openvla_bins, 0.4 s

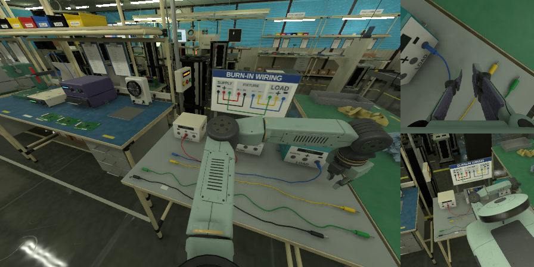R 509 175 502, 35 69 64, 28 57 -77, 22. Base. Camera 518, 0 -81 -58

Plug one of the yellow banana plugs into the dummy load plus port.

122 148 118 127 172 162 47 128 128 128
